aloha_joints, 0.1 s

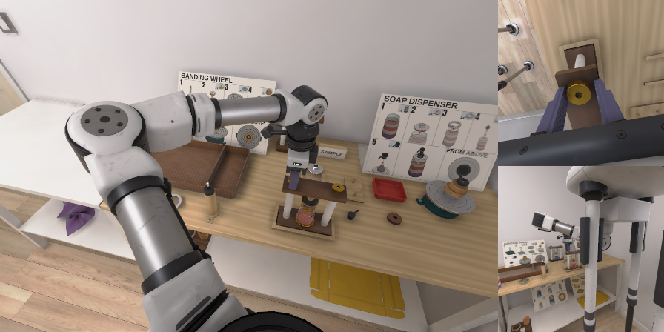R joints -57 108 92 111 72 81 -144, 700 0 192, -1 -1 -100, 100 2 -1, 37. Torso joints 665. Base. Head 13 44. Camera 250 19 660, 70 17 -69, 23 -97 0
[-0.986, 1.893, 1.609, 1.930, 1.264, 1.422, -2.506, 0.34, 0.665, 0.000, 0.000, 0.000, 0.233, 0.768]

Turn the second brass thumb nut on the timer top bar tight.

[-0.988, 1.893, 1.608, 1.931, 1.263, 1.421, -2.505, 0.30, 0.665, 0.000, 0.000, 0.000, 0.231, 0.768]
